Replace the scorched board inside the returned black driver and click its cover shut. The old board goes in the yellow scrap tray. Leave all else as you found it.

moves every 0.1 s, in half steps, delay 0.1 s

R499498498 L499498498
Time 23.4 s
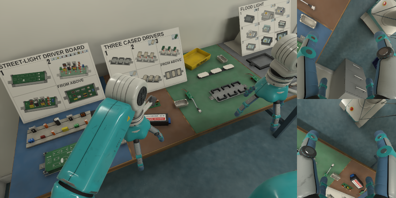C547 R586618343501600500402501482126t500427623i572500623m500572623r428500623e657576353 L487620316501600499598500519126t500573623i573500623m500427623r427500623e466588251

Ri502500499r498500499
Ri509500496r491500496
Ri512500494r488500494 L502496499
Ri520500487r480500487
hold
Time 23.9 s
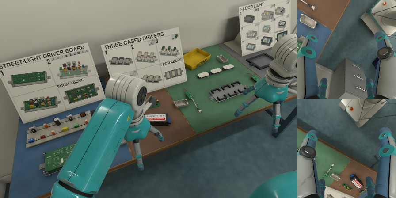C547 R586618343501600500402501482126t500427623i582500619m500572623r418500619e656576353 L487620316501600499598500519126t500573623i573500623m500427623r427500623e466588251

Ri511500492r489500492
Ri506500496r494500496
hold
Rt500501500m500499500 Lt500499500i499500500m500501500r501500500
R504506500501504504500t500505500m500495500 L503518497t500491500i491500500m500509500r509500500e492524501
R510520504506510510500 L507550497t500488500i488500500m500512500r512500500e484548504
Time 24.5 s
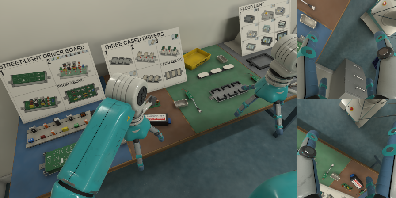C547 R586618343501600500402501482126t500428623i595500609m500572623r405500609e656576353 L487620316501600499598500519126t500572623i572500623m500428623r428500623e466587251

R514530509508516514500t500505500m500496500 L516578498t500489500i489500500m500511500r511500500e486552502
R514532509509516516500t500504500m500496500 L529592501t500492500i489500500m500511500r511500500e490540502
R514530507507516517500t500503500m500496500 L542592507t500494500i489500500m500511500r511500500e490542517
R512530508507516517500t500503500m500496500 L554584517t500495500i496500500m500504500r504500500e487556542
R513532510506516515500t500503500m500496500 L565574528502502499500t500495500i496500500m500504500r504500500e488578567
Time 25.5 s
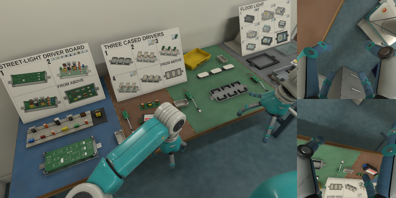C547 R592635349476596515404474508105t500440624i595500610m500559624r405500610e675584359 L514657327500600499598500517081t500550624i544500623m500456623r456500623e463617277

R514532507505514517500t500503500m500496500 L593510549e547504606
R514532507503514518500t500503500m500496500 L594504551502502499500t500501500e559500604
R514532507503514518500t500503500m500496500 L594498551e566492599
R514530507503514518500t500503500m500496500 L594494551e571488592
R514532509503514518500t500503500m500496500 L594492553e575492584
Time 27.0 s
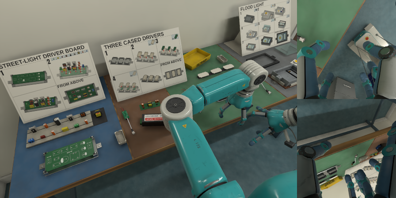C547 R601659355445577533431436535074t500454623i595500610m500541624r405500610e698609360 L583654367500600500599500516085t500549623i549500623m500451623r451500623e519610335

Rt500505500m500495500
Rt500505500m500494500 L499498498
Rt500505500m500494500
Rt500505500m500494500
R499496498t500506500m500494500 L499496498
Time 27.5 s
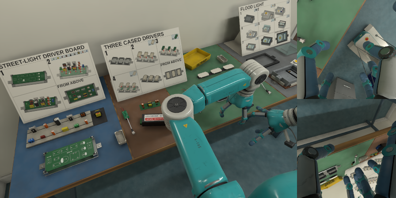C547 R601659355445577533431436535058t500461623i595500610m500533624r405500610e698609360 L584654367500600500599500516085t500549623i549500623m500451623r451500623e519610335

Rt500506500m500494500
Rt500506500m500494500 L501496497
Rt500506500m500494500 L501496497
Rt500506500m500494500
Rt500506500m500494500
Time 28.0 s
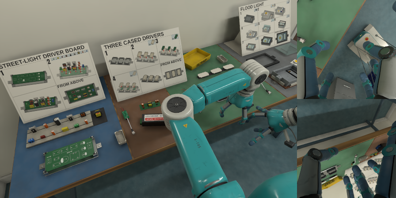C547 R600658355445577533431436535041t500471623i595500610m500525624r405500610e698609360 L584653367500600500599500516085t500549623i549500623m500451623r451500623e519610335

Rt500506500m500494500 B503500506
Rt500506500m500494500 B510500517
R500498500t500506500m500494500 B517501531
R498498501t500506499m500493499 L496500500 B523502543
Rt500506499m500493499 B529503552
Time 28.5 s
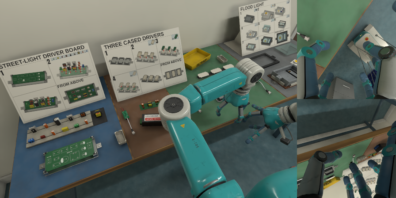C547 R596658359444577530430436531023t500480624i595500610m500516624r405500610e693609368 L578653370500600500598500521085t500549623i549500623m500451623r451500623e515610335

R497498499t500505500m500494500 B534505556
Rt500504500m500496500 B538507559
Rt500504500 B542509558
Rt500505500 B543511555
Rt500502499m500496498 B543513555
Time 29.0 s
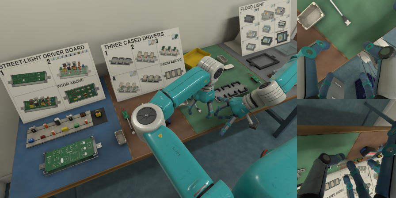C547 R566658370438577514424436512008t500488623i595500610m500509623r405500610e657609405 L547653376500600500589500546085t500549623i549500623m500451623r451500623e495610326

Rt500508495i499500500m500486492r501500500 B541515551
Rt500502499i501500499m500496498r499500499 L499496498 B538517544
Rt500507497i500500499m500491495r500500499 B535519536
Rt500502500i496500503m500499500r504500503 B530521527
Rt500501500i497500502m500500501r503500502 B525522517
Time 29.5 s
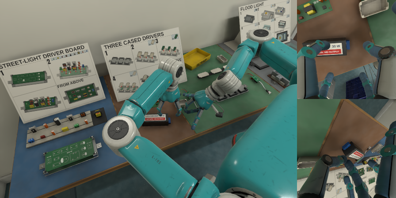C547 R535658377436577497423436492000t500493621i593500611m500503621r407500611e614609433 L514653377500600500574500567085t500549623i549500623m500451623r451500623e477610315

Rt500499502i504500497m500505503r496500497 L504496499 B519524504
Ri506500495r494500495 B513525491
R504496499m500503501
L506496498
Rm500501500 L504496499
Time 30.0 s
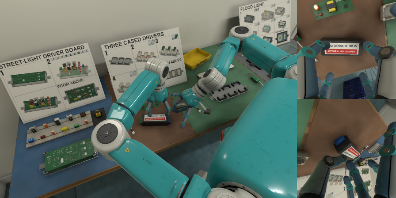C547 R526658379437577494424436488002t500492623i591500613m500507623r409500613e602609440 L505653379500600500570500571085t500549623i549500623m500451623r451500623e472610315

Ri502500498r497500497
hold
hold
Ri504500497r496500497
hold
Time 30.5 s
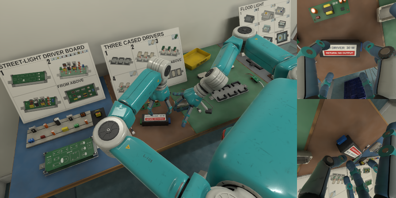C547 R527658379436577495424436488003t500492623i590500614m500508623r409500613e603609440 L506653379500600500571500571085t500549623i549500623m500451623r451500623e472610316

hold
R492520497i503500497r497500497 L500526496 B500500500
R481542495500498500500i503500497r497500497 L497556493
R479548491i503500497 L496566489
R480546497 L497560493
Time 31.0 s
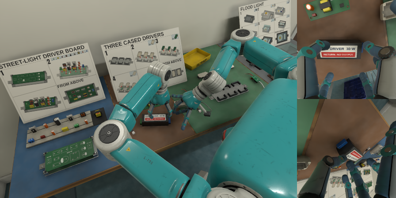C547 R525663378437577494424436488003t500492623i593500611m500508623r407500611e602613439 L506659378500600500571500571085t500549623i549500623m500451623r451500623e472613314

R487540501 L499548496
R497528499 L501530497
R502514499 L502512499
L502502499
R501498497 L501498497
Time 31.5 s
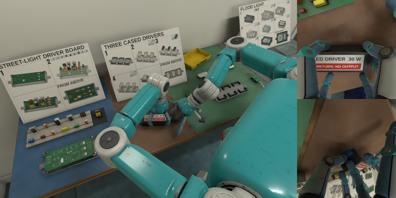C547 R522673378437577494424436488003t500492623i593500611m500508623r407500611e600620438 L505671377500600500571500571085t500549623i549500623m500451623r451500623e471619313

hold
hold
hold
R499502498 Lt500491500i492500500m500508500r508500500
R497510499 Lt500487500i488500500m500512500r511500500
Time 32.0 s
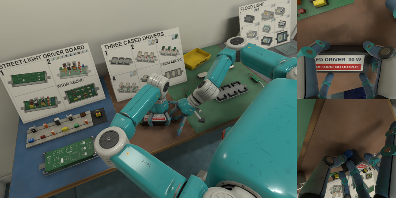C547 R522673378437577494424436488003t500492623i593500611m500508623r407500611e600621438 L505671377500600500571500571085t500549623i549500623m500451623r451500623e471619313

R497514499 Lt500488500i488500500m500512500r512500500
R499512498 Lt500501500i488500500m500512500r512500500
R502508499 Lt500493498i490500498m500511498r510500498
R500506500500500500500 Lt500478493i470500490m500530490r530500490
Lt500465486i454500477m500545477r545500477
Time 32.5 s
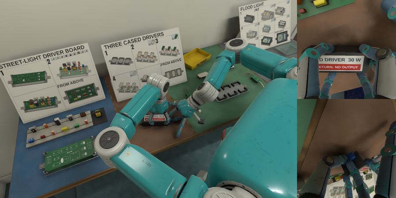C547 R522675378436577494424436488003t500492623i593500611m500509623r407500611e600623437 L505671377500600500571500571068t500541623i541500624m500460624r459500624e471619313

Lt500464483i451500472m500548472r548500472
Lt500465484m500547473r547500474
Li453500473
hold
L500490500r547500474
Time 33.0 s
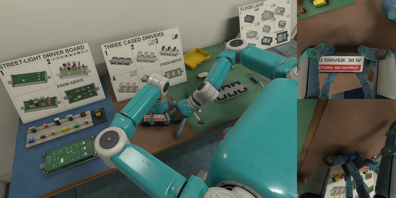C547 R522675378435576494425435487003t500492623i593500611m500508623r407500611e600623437 L505671377500600500571500571063t500538622i538500623m500462623r461500623e471619313

R500506500 L500486500
Rm500499500 L500482500500500500500
L502478499
L502480499
Rm500497499 L502486499
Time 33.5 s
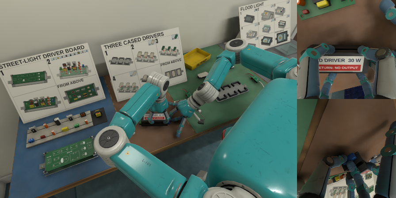C547 R522675378435576494425435487005t500492623i593500611m500510624r407500611e600623437 L505669377499600500571500571062t500537622i538500623m500462623r461500623e471618313

Rm500496499 L502490499
hold
Rm500495498
hold
hold
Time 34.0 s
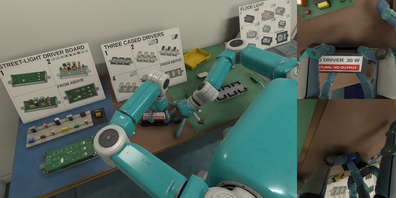C547 R521675378435576494425435487004t500492623i593500611m500510624r407500611e600623437 L505667377500600500571500571062t500537622i538500623m500462623r461500623e471617314

R502492499m500495498 L486472493
R502476499t500496500m500498498e494476500 L466448486
R497458499501502493500t500487500m500509498e485456500 L441448476
R497450497501502487500t500486500m500515500e476444494 L421462469
R486454497502504478500m500513501 L408476464
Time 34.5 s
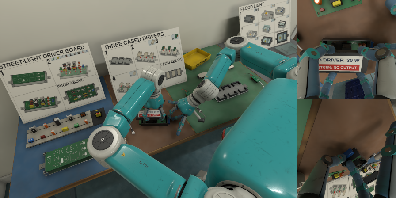C547 R521671378437578494423437488008t500487623i594500611m500509622r407500611e599618437 L498660375500600500571500571062t500537622i538500623m500462623r461500623e468613309

R475464497503506469500 L405486463
R466474496503506464500t500499500 L404494461
R460482497503508464500 L405496463
R458490497504508466500 L406496464
R458496497504508466500 L409496466
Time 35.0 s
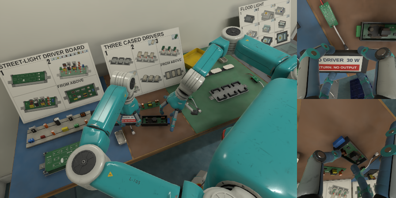C547 R514663378461592499408461492030t500478624i594500611m500521623r406500611e585605430 L472657365500600500571500571062t500537622i538500623m500462623r461500623e460611294

R458498497506508465500 L425496470
R460500497506508465500 L446496479
R462506496506508467500 L474498489
R469510497505506470500 L492498497
R482506499503504481500
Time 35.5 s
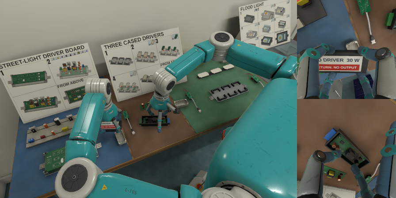C547 R504664378492600505400492497031t500478624i594500611m500522623r406500611e568603414 L455657358500600500571500571062t500537622i538500623m500462623r461500623e457610286

hold
hold
hold
R496514500501502502500
R492528501501504502500
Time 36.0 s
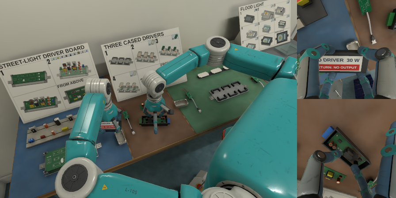C547 R502665378500600507400500499031t500478624i594500611m500522623r406500611e564604409 L455657358500600500571500571062t500537622i538500623m500462623r461500623e457610286

R494530500
R497522499
R501514497
R502506499
hold
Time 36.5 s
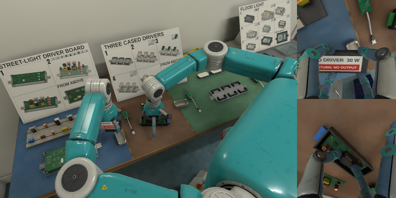C547 R500672378500600507400500501031t500478624i594500611m500522623r406500611e563608408 L455657358500600500571500571062t500537622i538500623m500462623r461500623e457610286

hold
Rt500505500m500497501
Rt500506500m500490501
Rt500506500m500495500
Rm500493499
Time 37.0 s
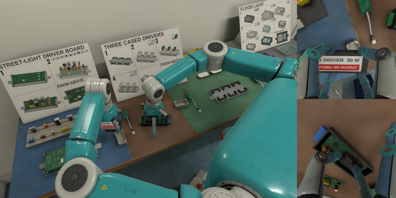C547 R500672378500600507400500501024t500481624i594500611m500519624r406500611e563608408 L455657358500600500571500571062t500537622i538500623m500462623r461500623e457610286

Rt500504498i502500498m500494497r498500498
Rt500506497i499500500m500491496r501500500
Ri498500502r502500502
Rt500507497i498500502m500491496r502500502
Ri499500501r501500501
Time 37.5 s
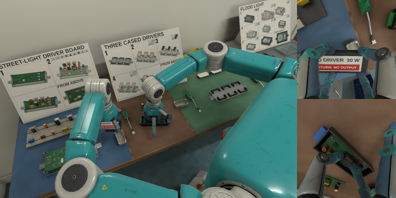C547 R500672378500600507400500501020t500483624i591500613m500516624r409500613e563608408 L455657358500600500571500571062t500537622i538500623m500462623r461500623e457610286

Ri499500501r501500501
hold
R501494497
R501472497
R507450501500498500500
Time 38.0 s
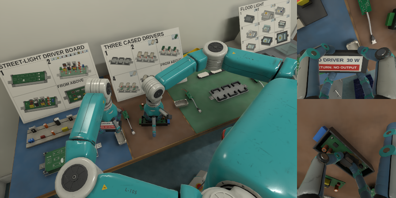C547 R500672378500600507400500501020t500483624i590500614m500516624r410500614e563608408 L455657358500600500571500571062t500537622i538500623m500462623r461500623e457610286

R532438515500494500500e526458533 Lt500466485m499547473
R559440528500490500500
R580458539501488502500
R591476543501488502500 Lm499547473
R595490548502488499500 Lm499547473
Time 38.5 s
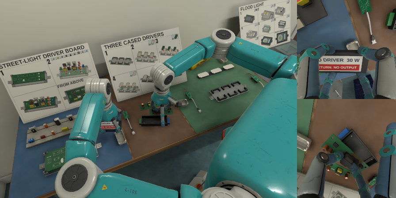C547 R511659383498600507400499494020t500483624i590500614m500516624r410500614e572599418 L455657358500600500571500571062t500537622i538500623m500462623r461500623e457610286

R594496551502488499500e583488562 Lm499547473
R592496551500488500500 L501496497m499547473
R591496554500488500500 Lm499547473
R588498559502486499500 Lm499547473
R587498562502486499500 Lm499547473
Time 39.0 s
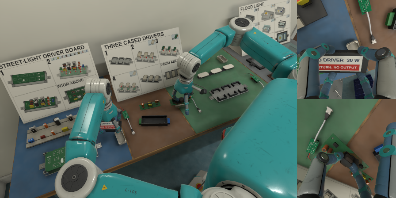C547 R536658397497600508401498483020t500483624i590500614m500516624r410500614e596597435 L455657358500600500571500571062t500537622i538500623m500462623r461500623e457610286

R583498566502486499500 Lm499547473
R578498572502486499500 Lm498547473
R573496579502486499500e606488511 Lm498547473
R566496583502486499500 Lm498547473
R557496589502486499500 Lm498547473
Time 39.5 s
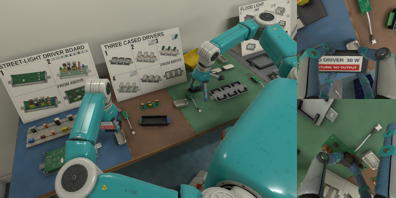C547 R557658416495600508405498470020t500483624i590500614m500516624r410500614e624595443 L455657358500600500571500571062t500537622i538500623m500462623r461500623e457610286

R549498595502486499500 Lm498547473
R538498599502484499500 Lm498547473
R529496600502484499500 Lm498547473
R520496604502486499500 Lm498547473
R511496603504486499500 Lm498547473
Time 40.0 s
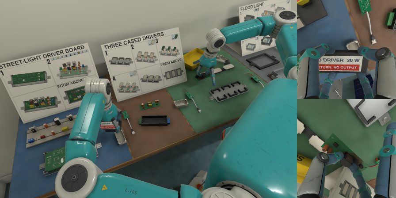C547 R569658442494600508410498457020t500483624i590500614m500516624r410500614e643595442 L455657358500600500571500571062t500537622i538500623m500462623r461500623e457610286

R504498602504486499500 Lm498547473
R499498604503486501500 Lm498547473
R494498604503486501500e474510506 Lm498547473
R492498603503486501500e460510507 Lm498547473
R488500600502486499500e445516509 Lm498547473
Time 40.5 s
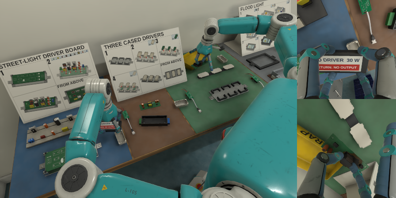C547 R569658471493599509416499446020t500483624i590500614m500516624r410500614e641598443 L455657358500600500571500571062t500537622i538500623m500462623r461500623e457610286

R486506594502488499500e438524508 Lm498547473
R489514574503490501500e448522504 Lm498547473
R492520551503492501500 Lm498547473
R495508526 Lm498547473
R500500506 Lm498547473
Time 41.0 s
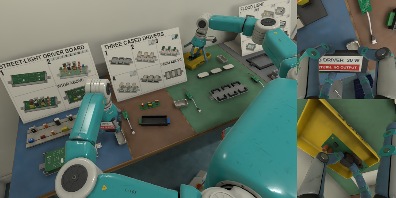C547 R566661493492599508422499437020t500483624i590500614m500516624r410500614e627603444 L455657358500600500571500571062t500537622i538500623m500462623r461500623e457610286

Lm498547473
R501498497502500499500 Lm498547473
Lm498547473
R500498500 Lm498547473
R505508507501498502500 Lm498547473
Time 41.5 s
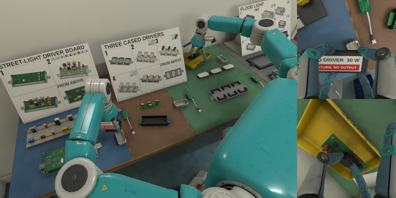C547 R566662494492599509423500437020t500483624i590500614m500516624r410500614e626604444 L455657358500600500571500571062t500537622i538500623m500462623r461500623e457610286

R509522511 Lm498547473
R507534508 Lm498547473
R503542501 Lm498547473
R500534500 Lm498547473
R502522499 Lm498547473
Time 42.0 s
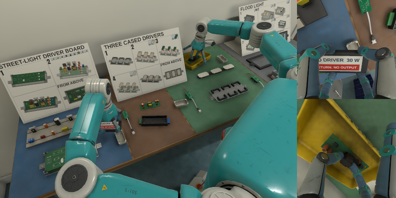C547 R566669496491599509423499436020t500483624i590500614m500516624r410500614e626608444 L455657358500600500571500571062t500537622i538500623m500462623r461500623e457610286

R501510497 Lt500467486m498547473
R501504497t500505498m500493497r501500500 Lm498547473
Rt500502499m500498499r501500500 Lm498547473
Rt500499500m500501500r499500500 Lm498547473
Rt500498500m500502500 Lm498547473
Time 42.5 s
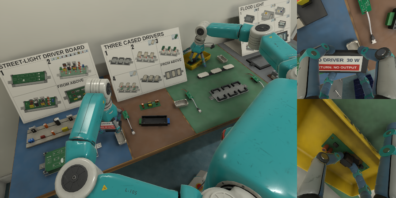C547 R566673496491599510423499436020t500483624i590500614m500516624r412500615e626610444 L455657358500600500571500571062t500537622i538500623m500462623r461500623e457610286

Rt500497500m500503500 Lm498547473
Rt500496500m500504500 Lm498547473
Ri503500497m500505500r497500498 Lm498547473
Ri505500496m500503500r495500496 Lm498547473
Ri503500497r495500496 Lm498547473
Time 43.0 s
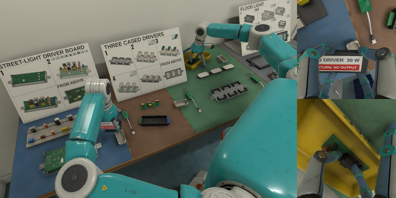C547 R566673496491599510423499436029t500478624i590500614m500521624r410500613e626610444 L455657358500600500571500571062t500537622i538500623m500462623r461500623e457610286

Ri503500497r497500497 Lm498547473
Ri504500496m500500499 Lm497547473
Rr497500498 Lm497547473
Rr498500498 Lm497547473
Rr497500497 Lm497547473
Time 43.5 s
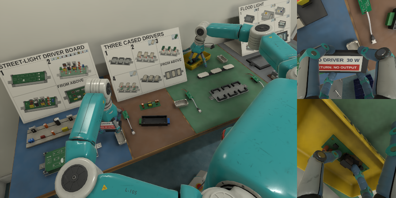C547 R566673496491599510423499436031t500478624i595500610m500522623r406500611e626610444 L455657358500600500571500571062t500537622i538500623m500462623r461500623e457610286

Lm497547473
R501492497r499500499 Lm497547473
R502464495 Lm497547473
R504434488500498500500 Lm497547473
R511426457e540454497 Lm497547473e500498500
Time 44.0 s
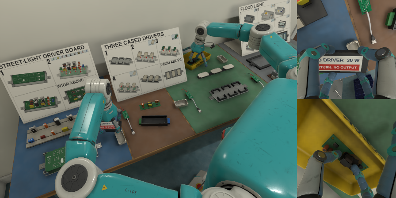C547 R567671495491599509423499436031t500478624i596500608m500522623r404500608e626608444 L455657358500600500571500571062t500537622i538500623m500462623r461500623e457610286

R519440423499496498500e564454494 Lm497547473
R525464402499496498500e572464491 Lm497547473
R526484393500496500500e566472488 Lm497547473
R524496389498494501500 Lm497547473
R522498388497494499500 Lm497547473
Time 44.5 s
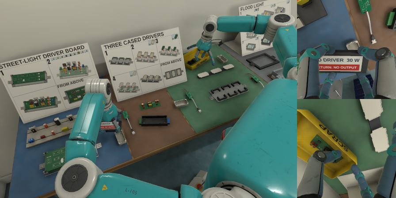C547 R571659476492599510425500434031t500478624i596500608m500522623r404500608e642598442 L455657358500600500571500571062t500537622i538500623m500462623r461500623e457610286

R519498387497494499500 Lm497547473
R513498387 Lm497547473
R502498387497496499500 Lm497547472r547501473
R489498388497494499500 Lm497547472
R470498393497494499500 Lm497547472
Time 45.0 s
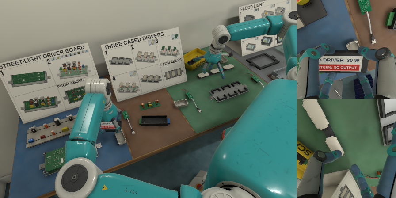C547 R575659445492599508428500430031t500478624i596500608m500522623r404500608e651595440 L455657358500600500571500571062t500537622i538500623m500462623r461500623e457610286

R450498402499494498500 Lm497547473
R428496417e403506517 Lm497547473
R412496432498496501500e392502511 Lm497547473
R402498444498494501500 Lm497547473
R398500455497494499500 Lm497547473
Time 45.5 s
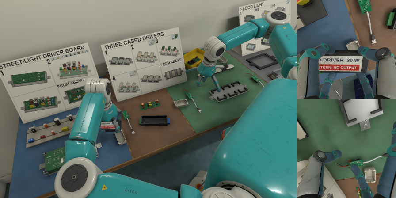C547 R560659422493599507432500427031t500478624i596500608m500522623r404500608e631596443 L455656358500600500571500571062t500537622i538500623m500462623r461500623e457610286

R395496465497496499500 Lm497547472
R392496468498496501500 Li454501474m497547472
R391496470500494500500 Lm497547472
R393498474500494500500 Lm497547472
R392498477500494500500 Lm497547472
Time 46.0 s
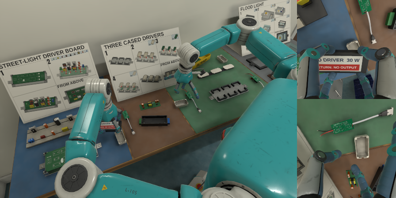C547 R531659412494600505435500424031t500478624i596500608m500522623r404500608e600599438 L455657358500600500571500571062t500537622i538500623m500462623r461500623e457610286

R394498478500496500500 Lm497547472
R396508477500496500500 Lm497547472
R400518477501496502500e414518431 Lm497547472
R418528483501496502500e432522437 Lm497547472
R442530491e452522450 Lm497547472
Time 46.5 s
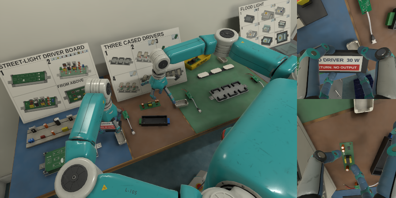C547 R502661406495600505439501421031t500478624i596500608m500522623r404500608e575604422 L455657358500600500571500571062t500537622i538500623m500462623r461500623e457610286

R473520496501498502500 Lm497547472
Li454501474m497547472
Li454501474m497547472
Li454501474m497547472r547501473
Li454501474m497547472r547501473
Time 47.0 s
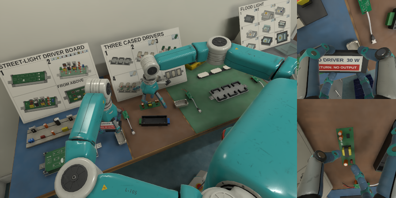C547 R494666404494600505440500420031t500478624i596500608m500522623r404500608e568607415 L455657358500600500571500571062t500537622i538500623m500462623r461500623e457610286

Li454501474m497547472r547501473
R499508498 Li454501474m497547472r547501473
R501528497 Li454501474m497547472r547501473
R501538497 Li454501474m497547472r547501473
R502530499 Li454501474m497547472r547501473
R502518499498500501500 Li454501474m497547472r547501473
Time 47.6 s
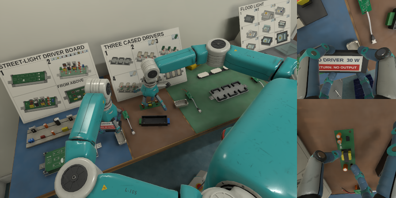C547 R494671404494600505440500420031t500478624i596500608m500522623r404500608e568610415 L455657358500600500571500571062t500537622i538500623m500462623r461500623e457610286

R502508499 Li454501474m497547472r547501473
Li454501474m497547472r547501473
R501498497 Li454501474m497547472r547501473
R501498497t500506499m500497500 Li454501474m497547472r547501473
Rm500490500 Li454501474m497547472r547501473
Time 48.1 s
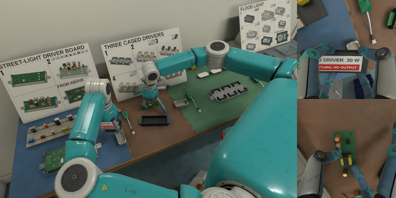C547 R494674404494600504440500420031t500478624i596500608m500522623r404500608e568612415 L455657358500600500571500571062t500537622i538500623m500462623r461500623e457610286

Rt500506499 Li454501474m497547472r547501473
Rt500505500m500495500 Li454501474m497547472r547501473
Rt500503499i499500501m500497498r501500501 Li454501474m497547472r547501473
Rt500505497i497500502m500494496r504500504 Li454501474m497547472r547501473
Ri496500503r505500504 Li454501474m497547472r547501473
